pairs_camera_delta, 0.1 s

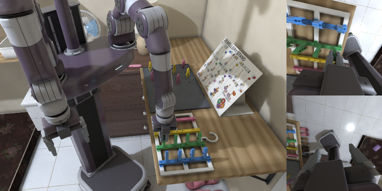R -235 156 660, 4 77 63, -88 33 -34, 94. L 90 187 899, 4 78 63, -100 8 -4, 11. Base. Camera 802, -3 -77 -63

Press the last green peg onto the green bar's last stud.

R: position x=+0 y=+0 z=+0 rotation rx=+0.0 ry=-0.1 rz=+0.1 | L: position x=-1 y=+10 z=+9 rotation rx=+0.1 ry=-0.1 rz=+0.1 grip=-11 | base forward=+0 left=+0 turn_left=+0.0
